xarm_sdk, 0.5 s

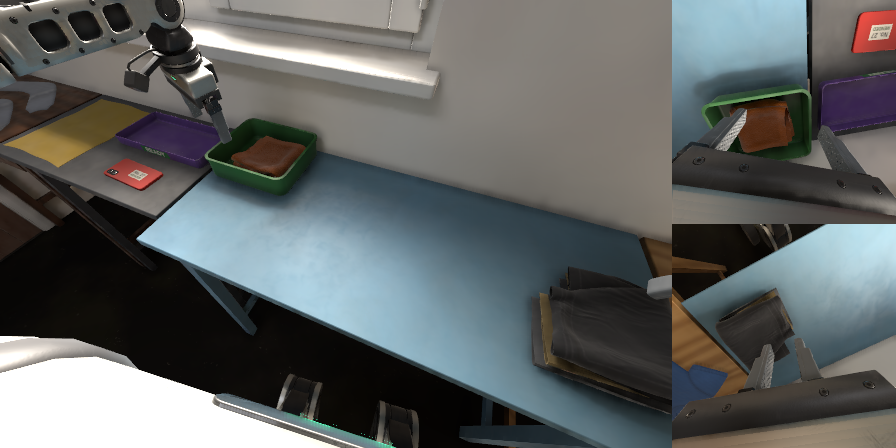R 299 -302 982, 19 9 -98, 34 93 15, 30. L 537 401 941, 14 8 -99, 48 86 14, 100. Base. Head 14 52. Camera 113 18 1233, 60 15 -78, 25 -97 0
right.set_servo_cartesian([299.3, -301.6, 982.5, 171.4, 8.4, 158.7])
right.set_gripper_position(235)
left.set_servo_cartesian([537.1, 400.7, 940.8, 172.1, 4.8, 150.0])
left.set_gripper_position(774)
base.move(0.0, 0.0, 0.0)
head.move(14.2, 51.5)

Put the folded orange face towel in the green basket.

right.set_servo_cartesian([299.2, -301.6, 982.6, 171.5, 8.4, 158.6])
left.set_servo_cartesian([526.1, 462.6, 940.8, 169.3, 5.7, 135.4])
